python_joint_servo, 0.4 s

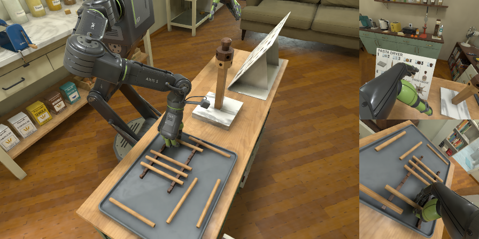R joints 93 68 -122 103 69 -78 143, 397 -430 849, 4 24 -97, -20 -95 -25, 12, tips 15 33 124, 23 60 126, 6 60 125, -10 40 66, -21 39 60. L joints -44 141 53 130 55 -46 143, 465 53 1141, 21 -62 -76, -95 -31 -1, 96, tips 15 12 123, 21 -106 124, 4 -106 125, -13 -107 122, -28 -104 102. Torso joints 456. Base. Camera 589 -935 1486, -24 67 -70, 95 30 -3
right.servo_j([1.622, 1.186, -2.138, 1.789, 1.203, -1.370, 2.490])
right.gripper.move(0.012)
right.move_thumb(0.015, 0.033, 0.124)
right.move_index(0.023, 0.060, 0.126)
right.move_middle(0.006, 0.060, 0.125)
right.move_ring(-0.010, 0.040, 0.066)
right.move_little(-0.021, 0.039, 0.060)
left.servo_j([-0.765, 2.455, 0.918, 2.269, 0.952, -0.794, 2.489])
left.gripper.move(0.096)
left.move_thumb(0.015, 0.012, 0.123)
left.move_index(0.021, -0.106, 0.124)
left.move_middle(0.004, -0.106, 0.125)
left.move_ring(-0.013, -0.107, 0.122)
left.move_little(-0.028, -0.104, 0.102)
torso.move(0.456)
base.move(0.000, 0.000, 0.000)

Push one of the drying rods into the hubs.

right.gripper.move(0.000)
right.move_thumb(0.015, 0.037, 0.123)
right.move_index(0.024, 0.055, 0.125)
right.move_middle(0.006, 0.056, 0.125)
right.move_ring(-0.010, 0.040, 0.065)
right.move_little(-0.021, 0.039, 0.059)
